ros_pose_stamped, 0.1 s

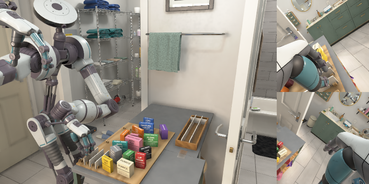R 405 -563 1390, 0 0 -100, 100 0 0, 119, tips 21 -14 152, 30 130 154, 6 130 155. L 400 -309 898, 24 -4 -97, -96 15 -24, 12, tips 22 -42 154, 34 -74 155, 9 -74 154. Base. Camera 952 -1081 1490, -31 90 -29, 95 32 -1
right_pose: {position: {x: 0.4050, y: -0.5630, z: 1.3904}, orientation: {x: -0.707, y: -0.707, z: -0.001, w: 0.001}}
right_gripper: {position: 0.1190}
right_thumb: {thumb_x: 0.0213, thumb_y: -0.0136, thumb_z: 0.1519}
right_index: {index_x: 0.0300, index_y: 0.1296, index_z: 0.1536}
right_middle: {middle_x: 0.0057, middle_y: 0.1303, middle_z: 0.1545}
left_pose: {position: {x: 0.4004, y: -0.3094, z: 0.8984}, orientation: {x: -0.643, y: 0.756, z: -0.095, w: 0.077}}
left_gripper: {position: 0.0122}
left_thumb: {thumb_x: 0.0217, thumb_y: -0.0418, thumb_z: 0.1536}
left_index: {index_x: 0.0339, index_y: -0.0745, index_z: 0.1545}
left_middle: {middle_x: 0.0094, middle_y: -0.0744, middle_z: 0.1543}
base: {forward: 0.0000, left: 0.0000, turn_left: 0.000}

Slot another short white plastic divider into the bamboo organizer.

right_pose: {position: {x: 0.4052, y: -0.5627, z: 1.3903}, orientation: {x: -0.707, y: -0.707, z: -0.001, w: 0.001}}
left_pose: {position: {x: 0.4027, y: -0.3072, z: 0.8915}, orientation: {x: -0.644, y: 0.756, z: -0.094, w: 0.077}}
left_gripper: {position: 0.0149}
left_thumb: {thumb_x: 0.0217, thumb_y: -0.0399, thumb_z: 0.1536}
left_index: {index_x: 0.0339, index_y: -0.0748, index_z: 0.1545}
left_middle: {middle_x: 0.0094, middle_y: -0.0754, middle_z: 0.1543}
base: {forward: 0.0000, left: 0.0002, turn_left: 0.000}
